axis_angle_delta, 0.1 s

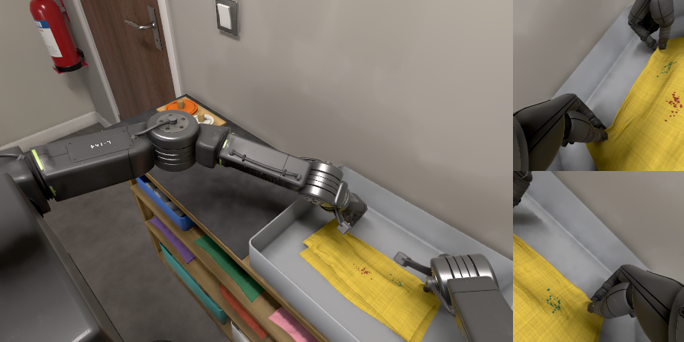R 606 -340 822, 0 0 -100, 100 1 0, 0, tips 13 32 105, 15 43 106, 5 38 52, -8 36 47, -18 36 43. L 608 -143 824, 1 0 -100, -94 33 -1, 0, tips 11 -34 106, 14 -44 106, 5 -38 53, -8 -36 47, -18 -35 43. Base. Camera 154 -286 1402, 52 50 -69, 71 -71 1

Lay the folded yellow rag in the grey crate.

right position: 0.1 0.2 0.1; gripper: 0.0; thumb: 0.1 1.7 -0.7; index: 0.2 -1.5 -0.7; middle: 0.0 0.0 0.0; ring: 0.0 0.0 0.0; little: 0.0 0.0 0.0
left position: 0.1 0.2 0.0; gripper: 0.1; thumb: 0.3 -1.8 -0.6; index: 0.3 1.5 -0.6; middle: 0.0 0.0 0.0; ring: 0.0 0.0 0.0; little: 0.1 0.1 0.1
base: 0.0 0.0 0.0
